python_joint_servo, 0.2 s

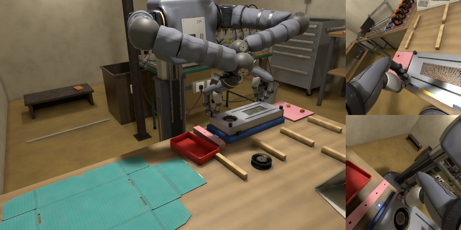R joints 92 27 -111 93 122 -91 -128, 410 -132 74, 0 1 -100, -99 -14 0, 3, tips 16 36 124, 24 54 126, 5 52 124, -10 43 56, -22 42 51. L joints 85 28 -106 126 54 -108 146, 418 122 73, 0 -2 -100, -70 -72 1, 3, tips 14 -36 124, 24 -54 125, 6 -55 125, -11 -43 56, -22 -42 51. Torso joints 721. Base. Camera 1061 -686 468, -78 46 -43, 53 85 -4
right.servo_j([1.609, 0.480, -1.937, 1.628, 2.123, -1.596, -2.233])
right.gripper.move(0.003)
right.move_thumb(0.016, 0.036, 0.124)
right.move_index(0.024, 0.054, 0.126)
right.move_middle(0.005, 0.052, 0.124)
right.move_ring(-0.010, 0.043, 0.056)
right.move_little(-0.022, 0.042, 0.051)
left.servo_j([1.483, 0.484, -1.852, 2.203, 0.949, -1.885, 2.540])
left.gripper.move(0.003)
left.move_thumb(0.014, -0.036, 0.124)
left.move_index(0.024, -0.054, 0.125)
left.move_middle(0.006, -0.055, 0.125)
left.move_ring(-0.011, -0.043, 0.056)
left.move_little(-0.022, -0.042, 0.051)
torso.move(0.721)
base.move(0.000, 0.000, 0.000)

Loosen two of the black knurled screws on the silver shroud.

right.servo_j([1.635, 0.414, -1.971, 1.640, 2.067, -1.660, -2.389])
right.gripper.move(0.000)
right.move_thumb(0.016, 0.049, 0.120)
right.move_index(0.022, 0.047, 0.123)
right.move_middle(0.006, 0.050, 0.123)
right.move_ring(-0.011, 0.043, 0.056)
left.servo_j([1.541, 0.410, -1.891, 2.113, 1.140, -1.901, 2.776])
left.gripper.move(0.000)
left.move_thumb(0.017, -0.049, 0.120)
left.move_index(0.022, -0.048, 0.123)
left.move_middle(0.006, -0.050, 0.122)
left.move_ring(-0.010, -0.043, 0.056)
